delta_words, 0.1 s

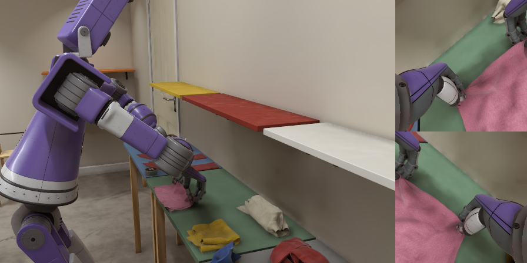R -32 573 1401, -11 99 -3, 89 11 44, 0, tips 15 42 123, 21 56 125, 4 56 125, -13 52 122. L -97 574 1589, -11 99 -3, -97 -12 -22, 0, tips 15 -40 122, 20 -56 124, 4 -56 124, -13 -53 122. Base. Camera 605, 0 22 98, 100 2 0

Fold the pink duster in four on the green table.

R right 19 down 3 away 6 tipaway 1 cw 1 tipright 2t501506498i500495498m500499500r500501500 L right 19 down 3 away 6 tipaway 1 tipright 2 close 1t500497499i500503499m500500500r500500500 B500500500
